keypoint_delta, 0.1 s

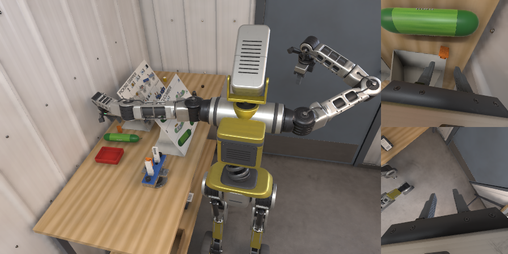R 493 700 1177, 9 95 30, 62 -29 73, 40. L -514 949 1257, 12 94 32, -94 0 35, 47. Base. Camera 1883, -5 63 77, 100 7 0

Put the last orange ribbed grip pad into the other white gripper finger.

R500500500 L500507499499499501500500501 B500500500
